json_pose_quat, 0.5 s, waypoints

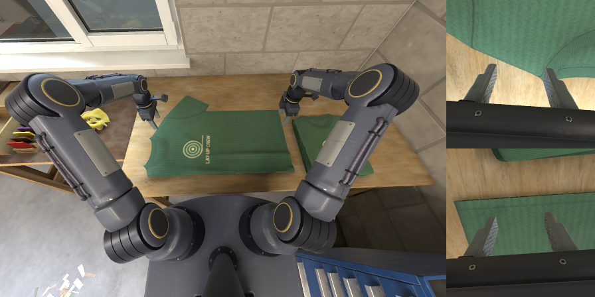R 558 -328 831, 1 0 -100, -100 0 -1, 60. L 558 306 831, 1 0 -100, -100 0 -1, 60. Base. Head -2 61. Camera 40 -3 1469, 48 -2 -88, -4 -100 0
{"right": {"position": [0.558, -0.328, 0.831], "rotation": [0.003, -0.706, 0.708, -0.001], "gripper": 0.060}, "left": {"position": [0.558, 0.306, 0.831], "rotation": [0.002, -0.707, 0.707, -0.002], "gripper": 0.060}, "base": [0.000, 0.000, 0.000], "head": [-0.043, 1.063]}

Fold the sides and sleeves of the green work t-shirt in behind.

{"right": {"position": [0.565, -0.327, 0.828], "rotation": [0.001, -0.706, 0.708, 0.000]}, "left": {"position": [0.566, 0.306, 0.828], "rotation": [0.000, -0.707, 0.707, 0.000]}}
